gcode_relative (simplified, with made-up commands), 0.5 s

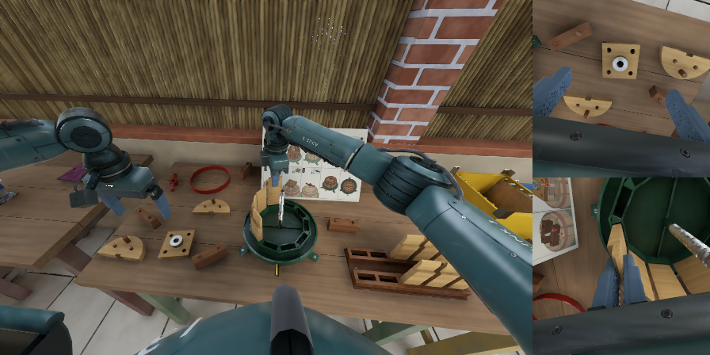R 549 22 191, 1 0 -100, -95 -30 -1, 7. L 359 329 236, 0 0 -100, 0 100 0, 110. Base. Camera 114 8 572, 76 7 -64, 9 -100 0

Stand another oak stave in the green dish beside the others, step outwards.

T1 G91 G1 X0.1 Y0.0 Z-12.2 A-0.1 B0.1 C0.0 S0.0
